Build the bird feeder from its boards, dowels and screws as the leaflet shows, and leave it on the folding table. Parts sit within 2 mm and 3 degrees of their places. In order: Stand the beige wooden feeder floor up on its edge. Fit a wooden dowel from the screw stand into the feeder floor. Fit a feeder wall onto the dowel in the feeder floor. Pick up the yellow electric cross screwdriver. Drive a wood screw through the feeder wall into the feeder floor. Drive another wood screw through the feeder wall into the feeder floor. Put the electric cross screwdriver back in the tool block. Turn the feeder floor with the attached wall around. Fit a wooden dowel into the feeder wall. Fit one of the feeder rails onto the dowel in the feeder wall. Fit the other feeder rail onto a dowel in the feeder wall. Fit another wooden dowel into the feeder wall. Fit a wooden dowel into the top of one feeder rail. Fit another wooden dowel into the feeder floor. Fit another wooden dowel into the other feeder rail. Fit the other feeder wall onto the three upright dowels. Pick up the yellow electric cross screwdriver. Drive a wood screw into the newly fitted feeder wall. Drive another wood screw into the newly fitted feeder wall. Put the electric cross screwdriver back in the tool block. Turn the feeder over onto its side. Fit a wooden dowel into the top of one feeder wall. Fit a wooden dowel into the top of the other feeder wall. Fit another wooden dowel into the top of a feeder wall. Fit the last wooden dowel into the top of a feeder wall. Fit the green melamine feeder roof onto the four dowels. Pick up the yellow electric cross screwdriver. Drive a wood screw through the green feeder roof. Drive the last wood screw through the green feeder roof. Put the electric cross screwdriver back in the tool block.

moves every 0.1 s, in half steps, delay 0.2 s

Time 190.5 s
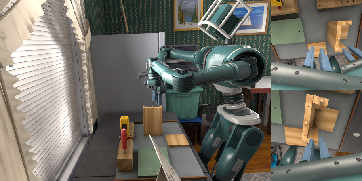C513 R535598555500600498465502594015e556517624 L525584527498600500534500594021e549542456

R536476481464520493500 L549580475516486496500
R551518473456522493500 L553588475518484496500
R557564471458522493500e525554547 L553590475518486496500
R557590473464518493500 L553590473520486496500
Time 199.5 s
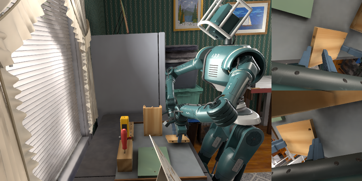C513 R557646541499579439500561579000e569560636 L557634512500594534502466594031e576564423

R502506492496500500500 L501448548478500500500
R500506490494500500500 L501454552478500500500e434484583
R502506492490500500500 L501462558474500499500
R502504492486498500500 L501470562472500499500
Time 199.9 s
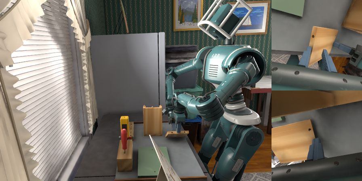C513 R557646542499578438501562578000e569560636 L557622519499598520502480598031e564561436

R504502494484498500500 L501476566470500501500
R502498498486500500500 L501486562472500501500
R500490508490500500500e492478502 L501494556476500499500
R500478516492500500500 L501498552478500500500
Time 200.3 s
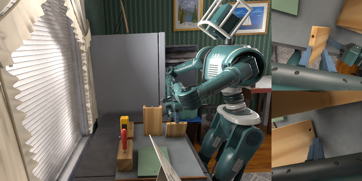C513 R557646542499572431500569572000e567557636 L557615531498600498502502600030e553558460

R500480520 L501502544482500502500
R502486520 L501504536486500502500
R500492510 L502504520492500500500
hold
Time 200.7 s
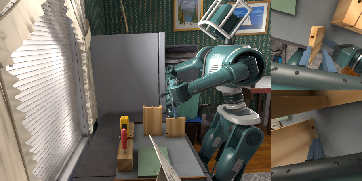C513 R557643545499569428501572569000e571556641 L557614541498598482502518598030e551556477

R500500500
L500504498500500500500
hold
hold
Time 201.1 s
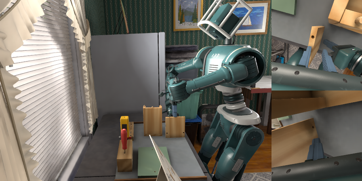C513 R557642546499569428500572569000e572556641 L557614543498598480502520598030e551556479

hold
hold
hold
hold
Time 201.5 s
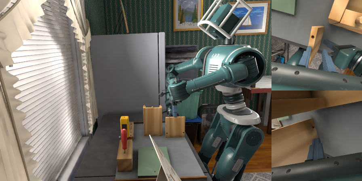C513 R557642546499569428501572569000e572556641 L557614543498598479502521598030e551556479

R502486510 L500492500e496488500
R506470522502496498538 L498478496e492476496
R523444539512488488500 L489462472506504504500e489468462
R539420543523480476500 L477458444510508506500e492472424
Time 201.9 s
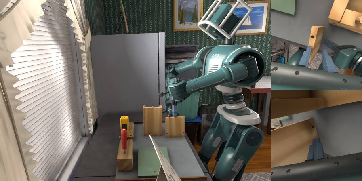C513 R558641548499570428501572570000e574554644 L557613543498598479502521598030e550554479

R545402525535478475500 L460472415512510508500e500476392
R540394503546478479500e455412475 L450492397510510506500e513480374
R523398476554486489500e425410432 L448504389510508506500e525482374
R505408456560492501500e406404392 L446510389508506506500
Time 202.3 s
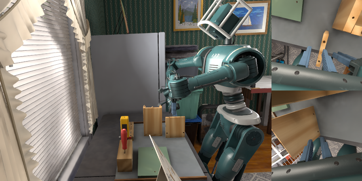C513 R565623554518580443500558582030e571537645 L551606530492599486506514599030e550549458

R483430440564500515500e401422352 L448512391508506506500
R465456431561506525500e416440328 L450516393508508504500
R457490441549510529500e441462343 L454522393510508506500
R459516463535510529500 L456528393510508508500
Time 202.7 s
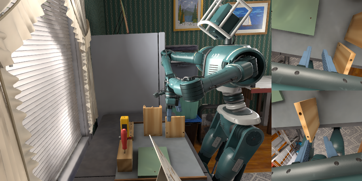C513 R564606544516597482496518598038e552520617 L540608507488599493511508599030e560546433

R474520483518506518500 L470528413510508508500
R488510496 L481528438508508506500
L493518466506504504500
R500500500500500500500
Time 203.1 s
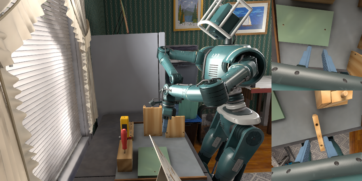C513 R558608537500600504500496600038e548518601 L533613488484599500516503599030e571546420

hold
R500500500
hold
hold
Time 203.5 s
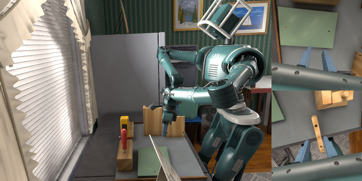C513 R557608537500600504501496600038e548518600 L532616484482598503518501598030e575546416

hold
hold
hold
R500500508
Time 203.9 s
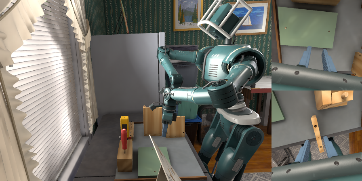C513 R557608537500600504501496600038e548518601 L532616484482598503518501598030e575546416

R500500516
R500500512500502498500
hold
R500500500500500500500
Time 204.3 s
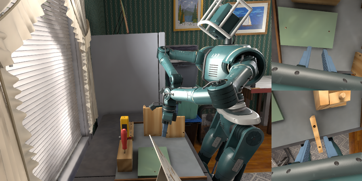C513 R557608539500600504501496600038e548518603 L532616484482598503518501598030e575546416

hold
hold
hold
hold
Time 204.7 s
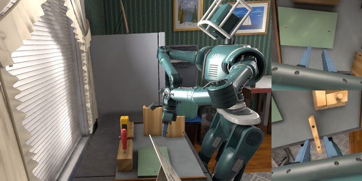C513 R557608539501600504501496600038e548518603 L532616484482598503518501598030e575546416

R500510498
R500522498
R500538500
R500550502
R500556504
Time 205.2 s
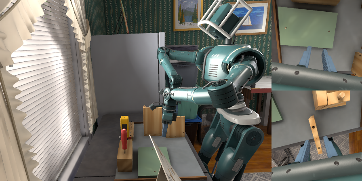C513 R557611539501600504501496600038e547521602 L532616484482598503518501598030e575546416

R500554502
R500544502
R502532502
R500516502
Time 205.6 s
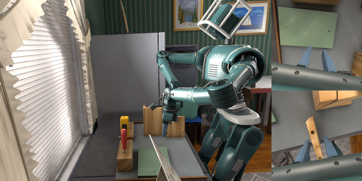C513 R557622539501600504501496600038e546528600 L532616484482598503518501598030e575546416

hold
R500500500
R500500500500500500462
hold
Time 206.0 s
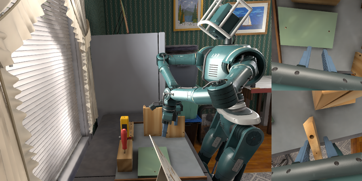C513 R558625540501600504501496600038e546530600 L532616484482598503518501598030e575546416

hold
hold
hold
hold
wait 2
